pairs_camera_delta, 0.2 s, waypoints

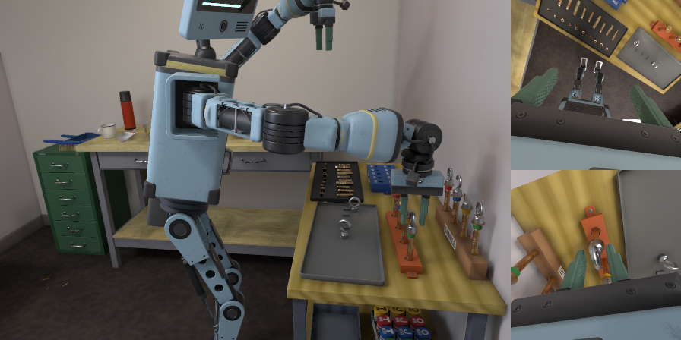R 383 120 924, 5 95 31, -97 -3 26, 31. L 239 -431 1324, 7 95 32, 10 31 -95, 110. Base. Camera 558, -6 -95 -31

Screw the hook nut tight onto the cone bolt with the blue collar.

R: position x=-1 y=+0 z=-1 rotation rx=+0.2 ry=+0.6 rz=-0.3 grip=+4 | L: position x=+0 y=+0 z=-1 rotation rx=-0.3 ry=+0.3 rz=-0.6 | base forward=+0 left=+0 turn_left=+0.0
